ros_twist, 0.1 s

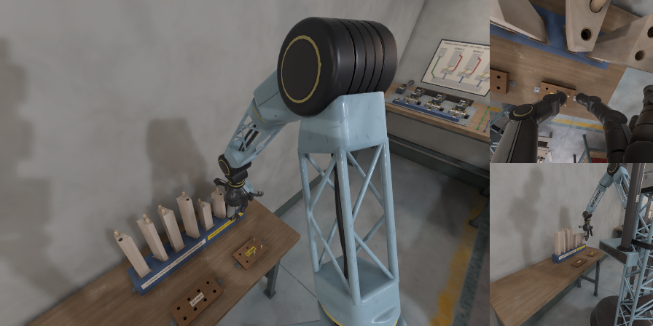R 595 140 176, 4 -5 -100, 76 -64 6, 16, tips 0 -21 176, 30 124 157, 0 18 178, -30 123 159. Base. Camera 24 192 908, 76 -10 -64, -13 -99 0

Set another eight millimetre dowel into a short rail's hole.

twist: {linear: {x: -0.104, y: -0.121, z: -0.226}, angular: {x: 0.01, y: 0.03, z: -0.18}}
gripper: {position: 0.016}
thumb: {thumb_x: 0.000, thumb_y: 0.000, thumb_z: 0.000}
index: {index_x: 0.000, index_y: 0.000, index_z: 0.000}
middle: {middle_x: 0.000, middle_y: 0.000, middle_z: 0.000}
ring: {ring_x: 0.000, ring_y: 0.000, ring_z: 0.000}
cmd_vel: {linear: {x: 0.000, y: 0.000}, angular: {z: 0.00}}
